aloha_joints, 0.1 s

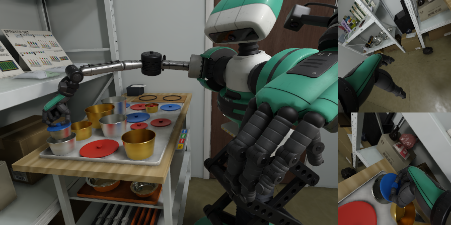R joints 108 26 -105 48 85 -59 33, 737 -241 109, -8 0 -100, 99 -14 -8, 7, tips 18 31 106, 18 61 108, 6 45 63, -10 43 56, -22 42 51. L joints -14 69 72 120 86 -103 11, 350 459 268, 0 0 -100, -100 0 0, 96, tips 15 12 123, 21 -106 124, 4 -106 125, -13 -107 122, -28 -104 102. Torso joints 212. Base. Camera 528 629 414, -26 -91 -32, -96 29 -4
[-0.252, 1.209, 1.257, 2.098, 1.503, -1.801, 0.185, 1.00, 0.015, 0.012, 0.123, 0.021, -0.106, 0.124, 0.004, -0.106, 0.125, -0.013, -0.107, 0.122, -0.028, -0.104, 0.102, 1.887, 0.461, -1.833, 0.833, 1.490, -1.036, 0.579, 0.07, 0.018, 0.031, 0.106, 0.018, 0.061, 0.108, 0.006, 0.045, 0.063, -0.010, 0.043, 0.056, -0.022, 0.042, 0.051, 0.212, 0.000, 0.000, 0.000]

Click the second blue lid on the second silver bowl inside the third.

[-0.251, 1.208, 1.257, 2.099, 1.503, -1.802, 0.185, 1.00, 0.015, 0.012, 0.123, 0.021, -0.106, 0.124, 0.004, -0.106, 0.125, -0.013, -0.107, 0.122, -0.028, -0.104, 0.102, 1.837, 0.462, -1.834, 0.835, 1.463, -0.989, 0.599, 0.00, 0.019, 0.040, 0.102, 0.020, 0.051, 0.102, 0.006, 0.045, 0.063, -0.010, 0.043, 0.056, -0.022, 0.041, 0.051, 0.212, 0.000, 0.000, 0.000]
